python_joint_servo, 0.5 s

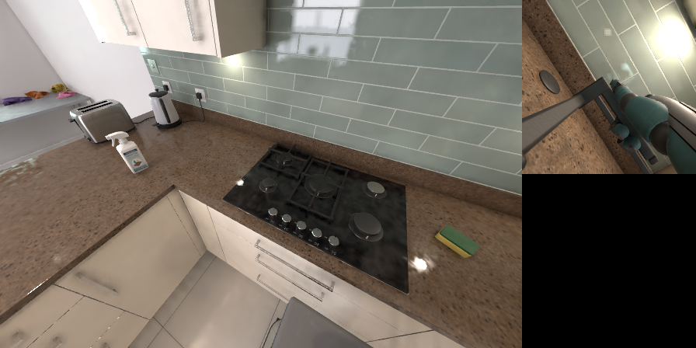R joints 69 54 -6 55 -65 20 65, 213 -693 112, -17 -48 -86, 9 -88 47, 0, tips 50 85 63, 18 42 67, 4 40 65. Torso joints 551. Base. Head 30 43. Camera 12 200 618, 63 37 -68, 50 -86 0
arm.servo_j([1.212, 0.935, -0.099, 0.952, -1.134, 0.354, 1.137])
arm.gripper.move(0.000)
arm.move_thumb(0.050, 0.085, 0.063)
arm.move_index(0.018, 0.042, 0.067)
arm.move_middle(0.004, 0.040, 0.065)
torso.move(0.551)
base.move(0.000, 0.000, 0.000)
head.move(0.528, 0.749)

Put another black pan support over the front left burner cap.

arm.servo_j([1.209, 0.925, -0.097, 0.960, -1.136, 0.365, 1.122])
arm.move_thumb(0.054, 0.080, 0.067)
arm.move_index(0.019, 0.043, 0.065)
arm.move_middle(0.004, 0.041, 0.062)
base.move(0.007, 0.037, 0.001)
